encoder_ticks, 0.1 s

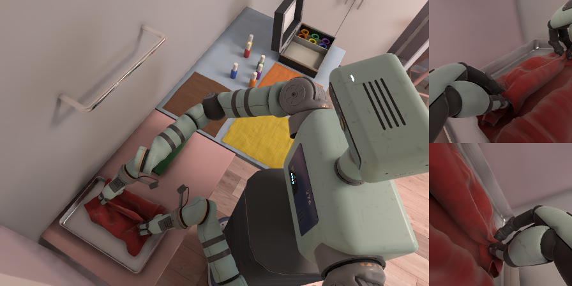R joints 47 32 -49 80 37 -43 19, 615 -99 28, 41 -7 -91, 67 70 25, 0, tips 16 45 102, 19 55 104, 4 38 104. L joints 33 9 -58 95 1 -102 144, 481 -16 26, 49 -29 -82, -76 -60 -24, 0, tips 14 -51 101, 18 -61 105, 3 -57 104. Torso joints 267. Base. Camera 379 240 969, -11 -50 -86, -99 4 11
2582,2415,1493,2959,2465,1563,2263,0,16,45,102,19,55,104,4,38,104,2419,2154,1394,3133,2063,891,3686,0,14,-51,101,18,-61,105,3,-57,104,267,0,0,2048

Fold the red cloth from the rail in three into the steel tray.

2588,2414,1503,2970,2465,1560,2271,0,16,61,92,18,42,100,4,31,100,2420,2148,1406,3147,2058,849,3685,0,17,-66,91,17,-49,102,4,-52,103,267,0,0,2048
